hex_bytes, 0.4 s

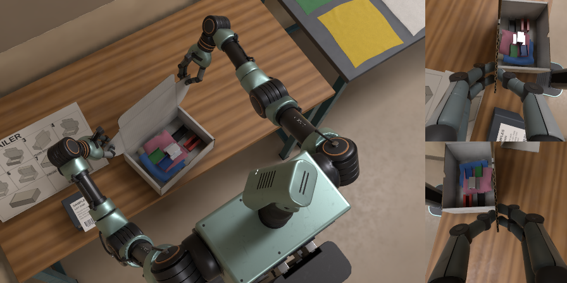R -6 1450 816, -40 82 -41, -71 0 70, 0, tips 0 -6 145, 12 8 146, -12 8 146. L -255 1450 561, 39 82 42, 72 0 -69, 0, tips 0 7 145, 12 -7 146, -12 -7 146. Base. Camera 2476, 6 93 37, 100 -6 0

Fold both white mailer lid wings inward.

7F77E47ED7D980183EFF680080080080080080080080080080C79C8007AE7E9851FFF800800800800800800800800800800800800
